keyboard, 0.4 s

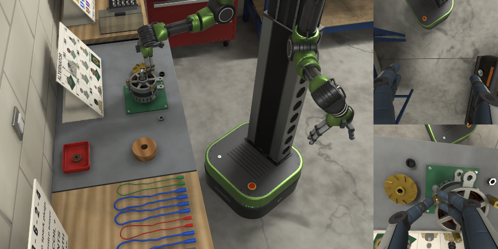R -216 1304 1477, 1 100 -4, 33 -5 -94, 6, tips 0 -12 145, 12 12 146, -12 11 147. L 493 1184 938, 0 100 0, 100 0 6, 126, tips 0 75 145, 12 -74 147, -12 -74 147. Base. Camera 1439, -2 76 65, 100 3 0

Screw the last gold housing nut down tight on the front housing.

R> d1 e23 x6 thumb 0 -10 5 index 0 7 3 middle 0 7 3
